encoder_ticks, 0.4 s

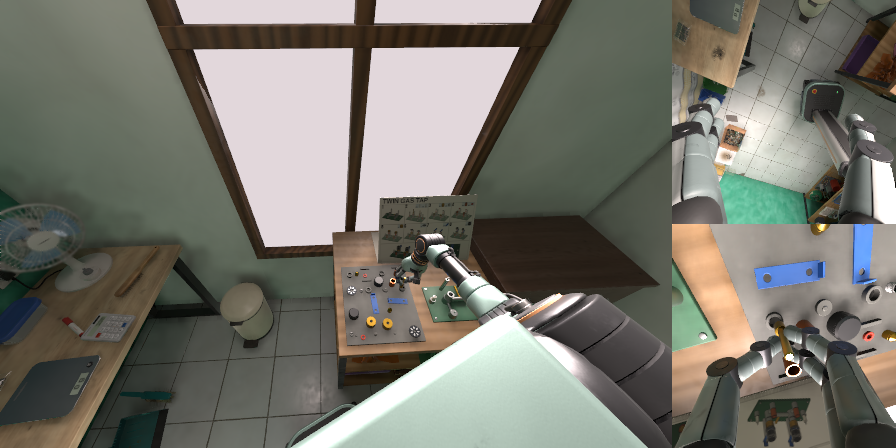R joints 2 36 70 46 -73 -71, 424 -478 63, 8 12 -99, 54 83 15, 0, tips 0 -10 145, 12 8 147, -12 5 145. L joints 25 82 114 -87 115 -63, 389 452 521, 1 -1 -100, 0 -100 1, 126, tips 0 75 145, 12 -74 147, -12 -74 147. Torso joints 899. Base. Head -26 46. Camera 126 -35 862, 63 -30 -72, -43 -90 0
2076,2461,2849,2567,1213,1241,0,0,-10,145,12,8,147,-12,5,145,2327,2978,3347,1061,3352,1328,126,0,75,145,12,-74,147,-12,-74,147,899,0,0,2048,1755,2570

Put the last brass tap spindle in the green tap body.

2071,2467,2862,2572,1206,1249,0,0,-2,141,12,-1,143,-12,0,143,2326,2979,3348,1062,3351,1328,126,0,75,145,12,-74,147,-12,-74,147,899,0,0,2048,1756,2570
